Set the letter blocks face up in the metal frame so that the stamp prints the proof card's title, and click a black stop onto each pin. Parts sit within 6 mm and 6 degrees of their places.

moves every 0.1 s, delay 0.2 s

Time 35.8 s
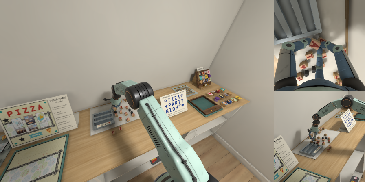C539 R447670396476596512527494596020t500466647i508505647m492505648e503564324

R491500441498475500500
R491500441498475501500
R491500442499476502500
R492502448499478503500
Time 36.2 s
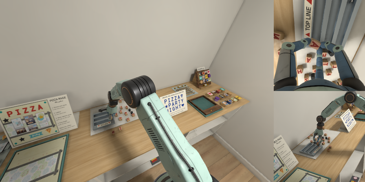C539 R443670370473596501490496599020t500466647i508505647m492505648e501553315

R493504454499480502500
R495505467499485502500
R496506478499490502500
R498511490
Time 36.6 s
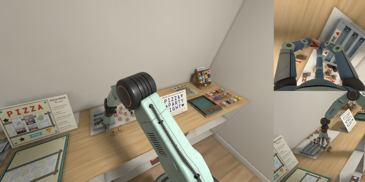C539 R440671348471595493460495592020t500466647i508505647m492505648e499548309

R499515497499499500500
R500517500
R500517500
R500513500
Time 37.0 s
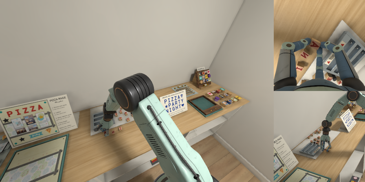C539 R439675344470595490455495589020t500466647i508505647m492505648e498550310

R500507501
R500504500
hold
hold
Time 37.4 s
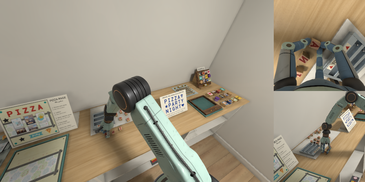C539 R439681344470595490455496589020t500466647i508505647m492505648e496554312

R500500500
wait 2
Rt500485499i503502500m497502500
Rt500478498i504502500m496503500
Rt500477498i506504500m495504500
Rt500495500i502501500m498501500
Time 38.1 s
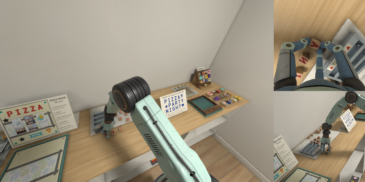C539 R439681344470595490455496589025t500459646i509505646m491505647e496554312

Rt500508501
Rt500512501
Rt500508501
Rm500499499
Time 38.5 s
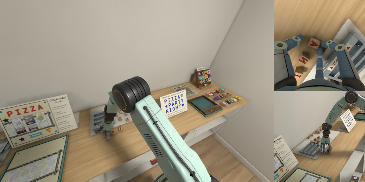C539 R439681344470595490455496589036t500451646i512507646m488507647e496554312

Rt500502500
Rt500501500
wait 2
R500493500
R500485500
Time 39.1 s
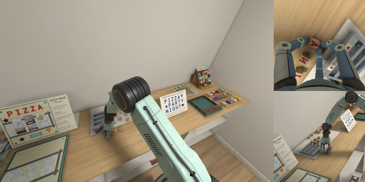C539 R439681344470595490455496589031t500457646i512507646m488506646e496554312

R500478500
R500476502501499500500
R502481510503495500500
R503488522507489500500
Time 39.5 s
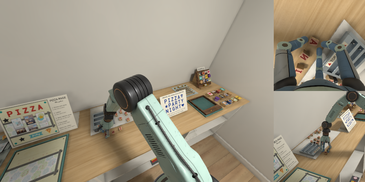C539 R439674344470595490455495589031t500457646i512507646m488506646e499549309

R505493537511482500500
R507496548514477499500
R508498556517473498500
R509498560519471498500
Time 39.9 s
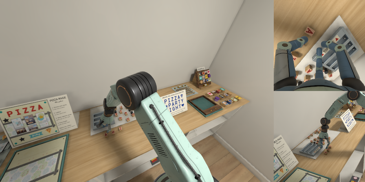C539 R441669354471596495441487580031t500457646i512507646m488506646e500549311

R509499562519469496500
R509500562519469495500
R509501564519469494500
R509502564519469493500
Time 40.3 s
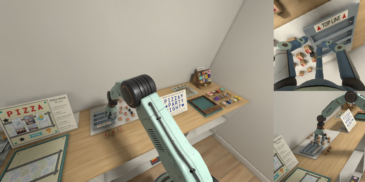C539 R445668382475596509411473537031t500457646i512507646m488506646e502558321

R509503562519470492500
R509503561518471491500
R508504557517473490500
R506506548515477491500
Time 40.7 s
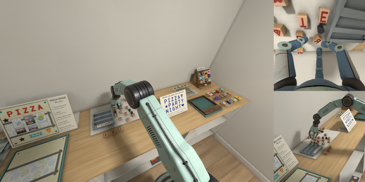C539 R449669406478595522403479493031t500457646i512507646m488506646e503568327

R505506536511483493500
R503505523507490496500
R501503512504495498500
R500502504502498499500
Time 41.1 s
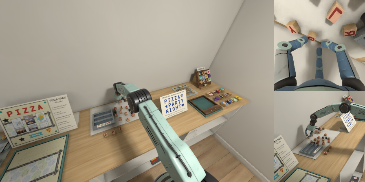C539 R453671428481592534410498456031t500457646i512507646m488506646e504587335

R499500501
hold
hold
hold
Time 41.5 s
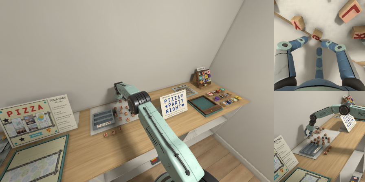C539 R453671431481592535412500453031t500457646i512507646m488506646e504588335

R500504500
R500508500
R500512500
R500513500
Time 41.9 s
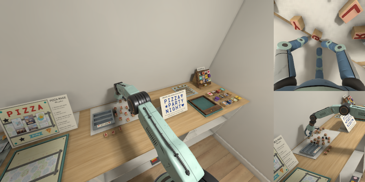C539 R453673431481592535412500453031t500457646i512507646m488506646e504589335

R500513500
R500510500
R500507500
R500504501
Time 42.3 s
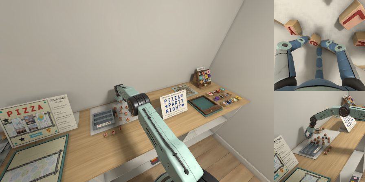C539 R453678430481592535412500453031t500457646i512507646m488506646e503592336

hold
R500501500
hold
hold
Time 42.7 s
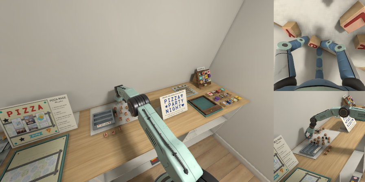C539 R453679431481592536412500453031t500457646i512507646m488506646e503594336

Rt500509500i497498500m503498500
hold
Ri497498500m503499500
Rt500504500
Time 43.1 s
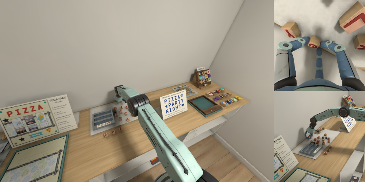C539 R453680431481592536412500453026t500461647i511506647m489506646e503593336

Rt500505500i498498500m502499500
Rt500507500i497497500m503498500
Rt500508498i497496499m503497499
R500500500t500509498i496495498m503496499
Rt500509497i497494497m502495498
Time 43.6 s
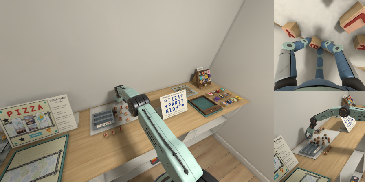C539 R453679431481591536412500453021t500466648i508506648m492506647e503593336

Rt500509496i497493496m501494497
hold
hold
R500494500
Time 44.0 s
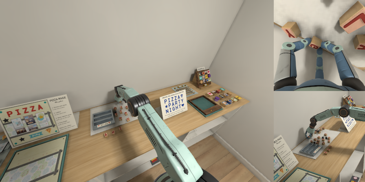C539 R453679431481592536412500453020t500466646i508505647m492505647e503593336

R500487500
R500480500
R499479498
R494485492500498500500
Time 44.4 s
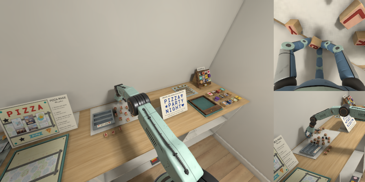C539 R453675431481591536412500453020t500466646i508505646m492505646e504590336

R487494484500495500500
R477497474499492499500
R470498465499489499500
R465499458499487499500
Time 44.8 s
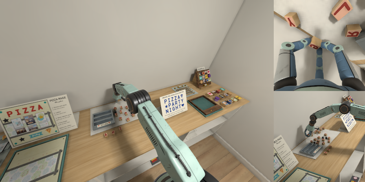C539 R447670424479592534415500447020t500466646i508505646m492505646e501583332

R462500455499486499500
R461500454498486499500
R461500455498486500500
R461499455499485500500
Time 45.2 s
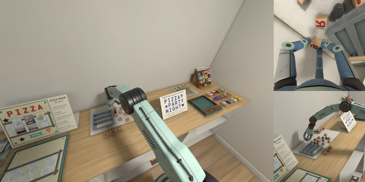C539 R431670405474592528428501431020t500466646i508505646m492505646e495575325

R461500454500485500500
R461500454500486501500
R460500454500485501500
R461500455500485501500
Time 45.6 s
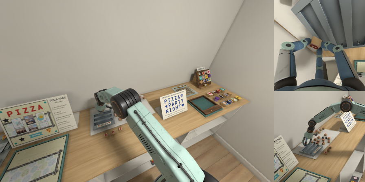C539 R414670386468592522444500417020t500466646i508505646m492505646e487572318

R463500456500486501500
R465502459500487502500
R470504465500489502500
R478505474500492501500
